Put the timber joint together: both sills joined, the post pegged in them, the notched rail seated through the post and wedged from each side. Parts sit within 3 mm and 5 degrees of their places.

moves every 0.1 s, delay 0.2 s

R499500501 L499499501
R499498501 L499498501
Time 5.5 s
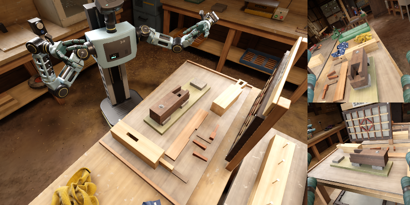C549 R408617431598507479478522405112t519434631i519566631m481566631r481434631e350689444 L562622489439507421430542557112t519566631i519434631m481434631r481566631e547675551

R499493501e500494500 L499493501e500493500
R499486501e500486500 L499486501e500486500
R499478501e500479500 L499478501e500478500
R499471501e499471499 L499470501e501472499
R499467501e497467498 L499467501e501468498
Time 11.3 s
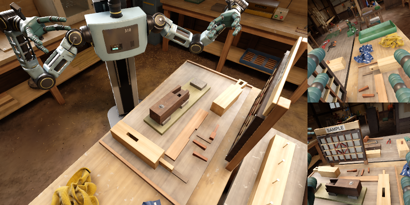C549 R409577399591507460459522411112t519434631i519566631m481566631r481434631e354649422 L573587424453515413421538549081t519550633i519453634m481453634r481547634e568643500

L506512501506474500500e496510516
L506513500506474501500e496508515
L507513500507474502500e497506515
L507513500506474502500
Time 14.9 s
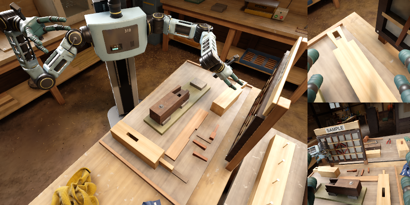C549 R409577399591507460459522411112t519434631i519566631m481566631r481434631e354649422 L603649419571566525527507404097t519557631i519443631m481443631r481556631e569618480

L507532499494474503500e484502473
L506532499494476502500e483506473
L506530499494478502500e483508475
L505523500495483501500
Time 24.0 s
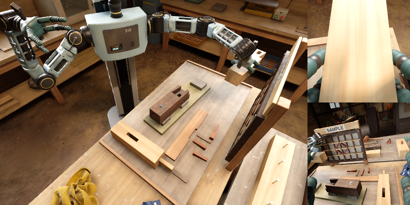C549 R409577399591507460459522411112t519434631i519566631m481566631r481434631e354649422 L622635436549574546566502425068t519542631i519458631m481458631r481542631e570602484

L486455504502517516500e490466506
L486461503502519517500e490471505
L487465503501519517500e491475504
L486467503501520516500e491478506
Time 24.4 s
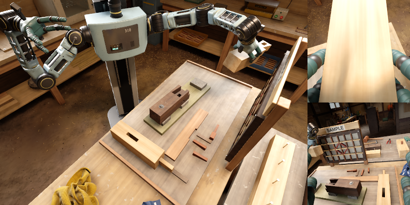C549 R409577399591507460459522411112t519434631i519566631m481566631r481434631e354649422 L617619437544580540553513416068t519542631i519458631m481458631r481542631e567590486

L486469504500520516500e492479505
L485471504500521515500e492481505
L485472504500521515500e491481504
L485474503500521515500e490484505
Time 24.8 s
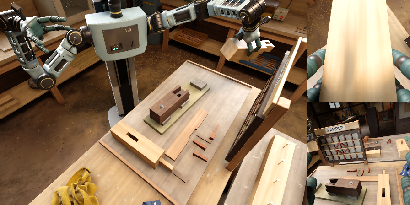C549 R409577399591507460459522411112t519434631i519566631m481566631r481434631e354649422 L613610438537587532530522407068t519542631i519458631m481458631r481542631e565584488

L485475503499522514500e491483505
L484477503498522514500e492485506
L484478504498522513500e492486506
L483479504498522513500e492489507
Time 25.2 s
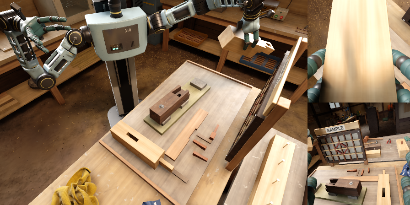C549 R409577399591507460459522411112t519434631i519566631m481566631r481434631e354649422 L609603438529593524504524403068t519542631i519458631m481458631r481542631e563578490

L483480504497523512500e494489507
L483482504496523512500e495490508
L483484504496523511500e496491509
L483485504496523511500e496494510
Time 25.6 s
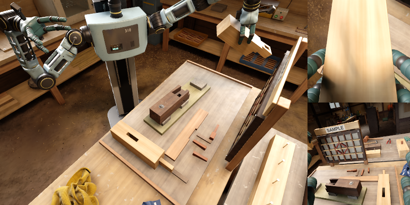C549 R409577399591507460459522411112t519434631i519566631m481566631r481434631e354649422 L604597439521597516478520405068t519542631i519458631m481458631r481542631e561575493

L483486504495523510500e498494510
L483488504495524510500e498496510
L483490504494524510500e500498512
L483491505494524509500e502500512
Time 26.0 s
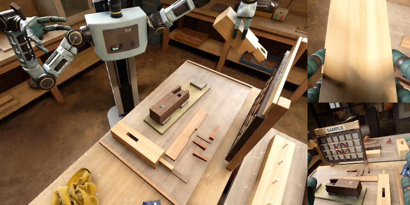C549 R409577399591507460459522411112t519434631i519566631m481566631r481434631e354649422 L599593439512599507453512413068t519542631i519458631m481458631r481542631e560573497

L484492504494522508500e502502511
L488494504495516506500e502502509
Le500501504
hold
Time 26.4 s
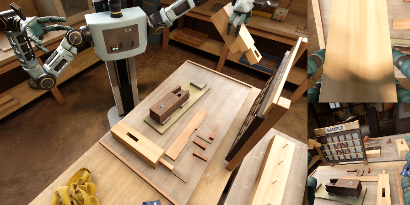C549 R409577399591507460459522411112t519434631i519566631m481566631r481434631e354649422 L594591440504600498432501427068t519542631i519458631m481458631r481542631e561573501

L497497501
hold
hold
L494497502498507502500
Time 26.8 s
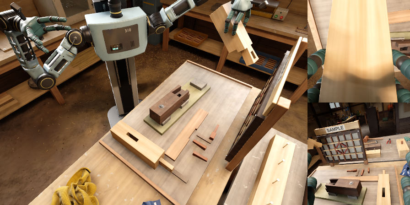C549 R409577399591507460459522411112t519434631i519566631m481566631r481434631e354649422 L593591440501600496428498431068t519542631i519458631m481458631r481542631e561573502

L489497503495515504500
L485497504492521505500
L483498504491523506500
L483499505490523506500
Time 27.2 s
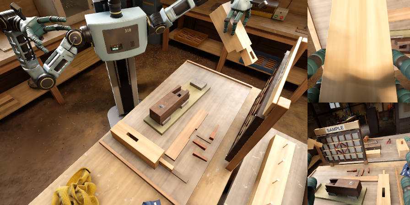C549 R409577399591507460459522411112t519434631i519566631m481566631r481434631e354649422 L591591440499600494422495437068t519542631i519458631m481458631r481542631e562575504

L483500504490523505500
L483502504490524505500
L483503504489524504500
L483505504488523504500
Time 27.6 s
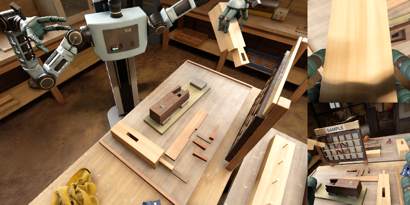C549 R409577399591507460459522411112t519434631i519566631m481566631r481434631e354649422 L586591441490598485410485460068t519542631i519458631m481458631r481542631e565579509

L483506504488523503500
L484507504488523503500e510526513
L484508504487523502500
L485510504487522502500
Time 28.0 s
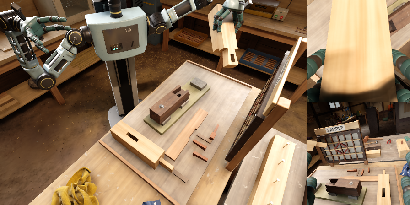C549 R409577399591507460459522411112t519434631i519566631m481566631r481434631e354649422 L581593442482595476404478486068t519542631i519458631m481458631r481542631e568585514

L485512504486522501500
L485513504485521501500
L485514505485521500500
L486516504484521500500
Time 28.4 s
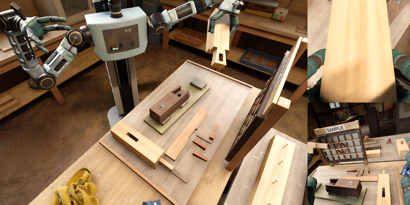C549 R409577399591507460459522411112t519434631i519566631m481566631r481434631e354649422 L577597442474591468404476512068t519542631i519458631m481458631r481542631e571594518

L486517504484521499500
L487519504484521499500
L487520504484520499500
L487524503483520498500
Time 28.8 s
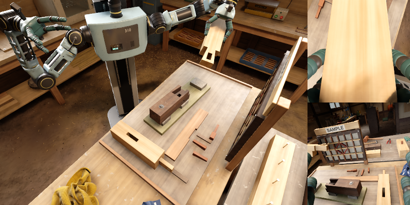C549 R409577399591507460459522411112t519434631i519566631m481566631r481434631e354649422 L572603443466585460409481537068t519542631i519458631m481458631r481542631e572603524

L486529504483519498500
L485538504484517498500
L484548504486514498500
L483558504489511498500
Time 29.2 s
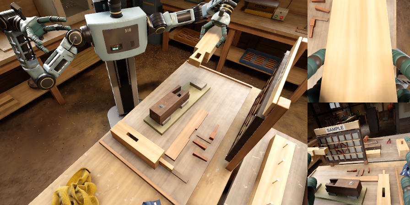C549 R409577399591507460459522411112t519434631i519566631m481566631r481434631e354649422 L568611443458578453419492558068t519542631i519458631m481458631r481542631e572613530

L484566504493507499500
L486571503
L489572503e484529521
L491569503e485524518
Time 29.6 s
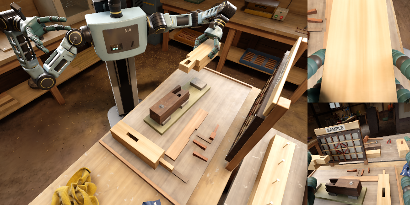C549 R409577399591507460459522411112t519434631i519566631m481566631r481434631e354649422 L564629444454573450426501568068t519542631i519458631m481458631r481542631e567625537

L494563503e487519514
L496552502e490514511
L497541502e493508508
L498528502
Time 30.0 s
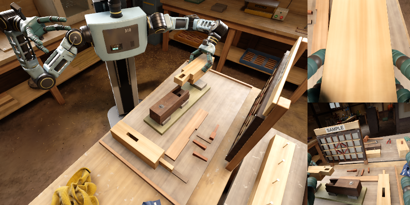C549 R409577399591507460459522411112t519434631i519566631m481566631r481434631e354649422 L561651444453573449427501568068t519542631i519458631m481458631r481542631e563631542

L499517502
hold
L499503501
L499500501
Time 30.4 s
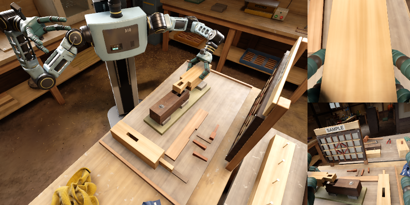C549 R409577399591507460459522411112t519434631i519566631m481566631r481434631e354649422 L561660444454573450427501568068t519542631i519458631m481458631r481542631e562632543

hold
hold
L500499501
L500500501
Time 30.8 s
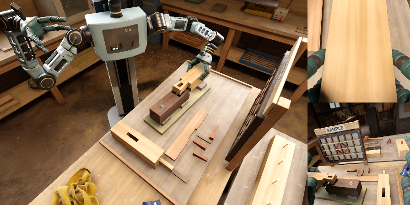C549 R409577399591507460459522411112t519434631i519566631m481566631r481434631e354649422 L561661444454573450427501568068t519542631i519458631m481458631r481542631e562632543

L500503501
L500504501
L500506501500501500500e502494500
L500506501e502492501
L499507501
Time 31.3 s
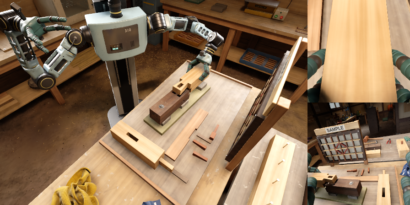C549 R409577399591507460459522411112t519434631i519566631m481566631r481434631e354649422 L561662444454573450427500568068t519542631i519458631m481458631r481542631e562632544

L499506501500500500500
L499505501
L499503501
hold
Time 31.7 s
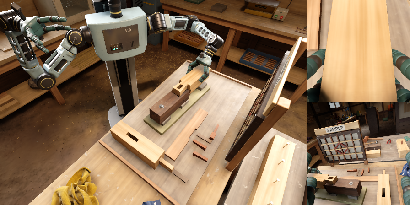C549 R409577399591507460459522411112t519434631i519566631m481566631r481434631e354649422 L561665444453573450427500569068t519542631i519458631m481458631r481542631e563630544

hold
hold
hold
L500500501
